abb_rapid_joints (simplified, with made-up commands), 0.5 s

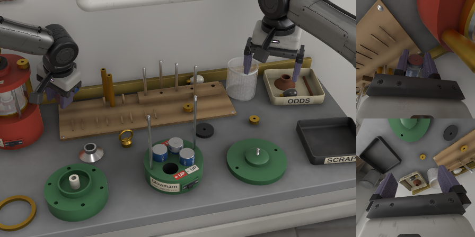R joints -21 23 -16 124 15 -96 54, 241 -240 190, 0 0 -100, 48 88 0, 94. L joints 35 34 -88 77 30 -56 24, 421 238 54, 19 13 -97, 66 72 22, 32. Torso joints 644. Base. Camera -558 140 786, 74 -16 -65, -21 -98 0
T_ROB_R: MoveAbsJ [-21.3,22.9,-15.8,123.8,14.6,-96.0,54.0], v10, fine, tool0;
T_ROB_R: g_MoveTo 94.0;
T_ROB_L: MoveAbsJ [35.5,33.8,-88.4,77.4,30.4,-56.3,23.7], v10, fine, tool0;
T_ROB_L: g_MoveTo 32.3;
Set_torso [644.1];
Set_base [0.0,0.0,0.0];

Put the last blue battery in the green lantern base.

T_ROB_R: MoveAbsJ [-21.3,23.0,-15.8,123.9,14.6,-96.1,54.0], v10, fine, tool0;
T_ROB_L: MoveAbsJ [35.5,45.3,-85.7,105.2,12.4,-58.5,33.6], v300, fine, tool0;
T_ROB_L: g_MoveTo 26.2;
Set_base [0.0,-0.1,0.0];
